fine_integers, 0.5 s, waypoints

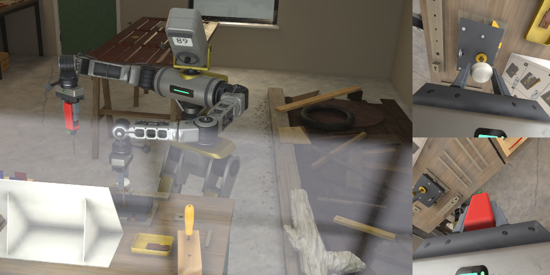R 449 -280 305, 0 0 -100, -5 -100 0, 42. L 512 34 141, 0 0 -100, 90 43 0, 46. Base. Camera 1733 1149 1027, -78 -49 -39, -55 84 3
44857,-27979,30499,-31387,838,29,4188,51157,3365,14113,-16810,-26524,59,4594,0,0,0

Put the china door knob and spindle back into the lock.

44792,-27962,30646,-31385,727,13,3159,51157,3365,12913,-16773,-26582,-36,4096,0,-1,9
